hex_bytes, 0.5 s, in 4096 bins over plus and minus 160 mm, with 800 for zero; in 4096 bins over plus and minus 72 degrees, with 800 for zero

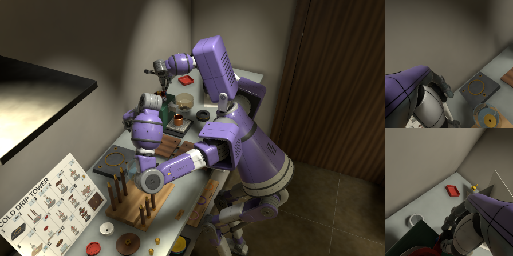R -155 1099 1708, 0 100 0, 24 0 97, 14, tips 14 32 124, 24 62 125, 6 61 125, -10 42 56. L -232 928 1108, 0 100 0, 85 0 -52, 43, tips 15 -18 124, 24 -75 126, 6 -76 125, -10 -40 66. Base. Camera 1313, 0 64 77, 100 -1 0

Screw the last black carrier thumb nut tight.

80581C8017F8809683C7A7E574582B80A86980D7FD8698178007F380E8008008008008008008FA800800800800800800800800800800800800800800800
